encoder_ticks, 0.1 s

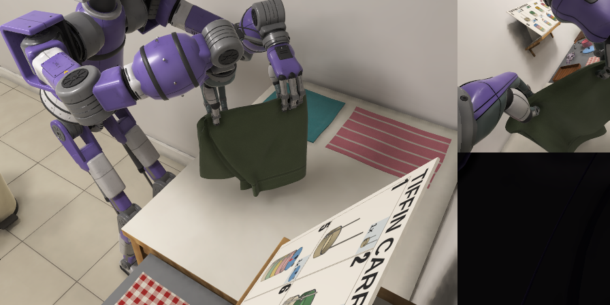R joints 123 26 -78 74 114 -106 -86, 512 -94 1116, 23 -16 -96, -75 60 -28, 4, tips 17 40 123, 21 60 126, 4 58 124, -13 57 122. L joints 88 21 -32 94 51 -81 5, 620 40 1118, 23 -17 -96, -75 60 -29, 2, tips 17 -43 122, 21 -61 126, 4 -60 125, -13 -56 122. Torso joints 438. Base. Camera 998 -720 1744, -43 59 -68, 83 56 -3
3448,2341,1160,2887,3347,847,1064,4,17,40,123,21,60,126,4,58,124,-13,57,122,3046,2284,1681,3119,2630,1131,2109,2,17,-43,122,21,-61,126,4,-60,125,-13,-56,122,438,0,0,2048

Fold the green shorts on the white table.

3474,2328,1121,2859,3335,836,972,0,19,66,110,20,41,117,4,52,122,-13,54,122,3020,2292,1680,3177,2560,1133,2192,0,19,-65,111,20,-42,118,5,-51,121,-13,-55,121,436,0,0,2048
